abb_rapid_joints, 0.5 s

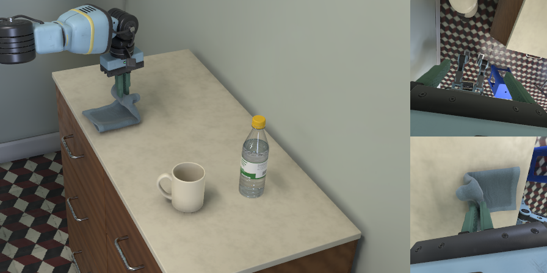R joints -19 112 47 96 103 -81 -79, 502 -465 81, 1 0 -100, -98 -18 -1, 8. L joints 153 14 -81 103 -57 98 -86, 365 -1 277, 0 0 -100, 0 -100 0, 110. Torso joints 321. Camera -37 -2034 1068, 38 73 -56, 90 -43 5
T_ROB_R: MoveAbsJ [-19.3,112.3,46.7,95.8,102.8,-80.9,-78.5], vmax, fine, tool0;
T_ROB_R: g_MoveTo 7.9;
T_ROB_L: MoveAbsJ [153.2,13.7,-80.9,102.7,-57.2,98.1,-86.2], vmax, fine, tool0;
T_ROB_L: g_MoveTo 110.0;
Set_torso [321.0];

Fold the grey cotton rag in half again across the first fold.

T_ROB_R: MoveAbsJ [-16.9,102.2,42.9,106.6,95.5,-80.3,-75.4], vmax, fine, tool0;
T_ROB_R: g_MoveTo 5.6;
